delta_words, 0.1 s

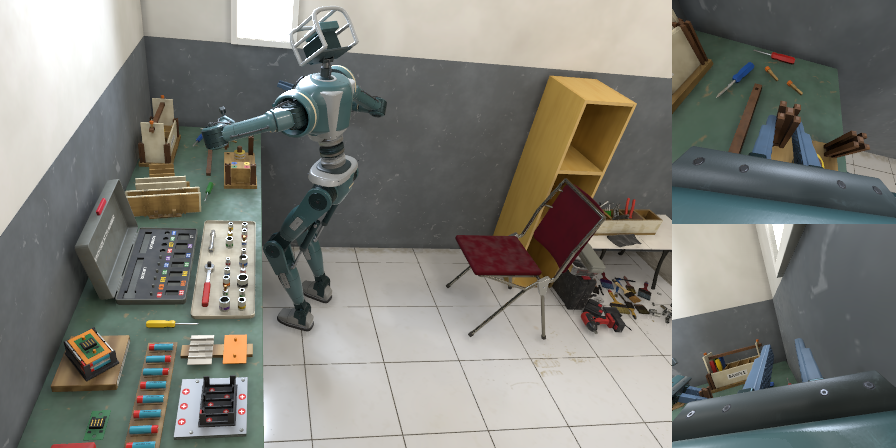R -185 855 2493, -97 -20 10, 10 0 99, 31. L -404 1021 2188, -16 59 79, 98 2 18, 23. Base. Camera 1143, 6 56 83, 99 -11 0

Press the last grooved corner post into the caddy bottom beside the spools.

R right 0 L right 7 down 11 away 4 tipaway 4 close 23 B500500500
